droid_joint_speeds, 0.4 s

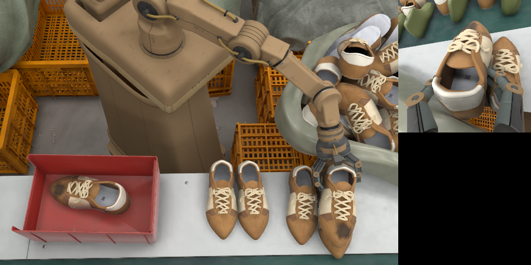R joints -17 88 31 140 -41 19, 613 62 904, 63 -28 -72, -62 -74 -26, 75, tips 0 -46 122, 10 43 123, -10 44 123. Torso joints 530. Camera 600 -426 1879, -30 32 -90, 72 70 0

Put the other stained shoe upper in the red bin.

[0.03, -0.56, 0.67, -0.14, 0.11, 0.09, 0.43, 0.000, 0.000, 0.000, 0.000, 0.000, 0.000, 0.000, 0.000, 0.000, 0.000]
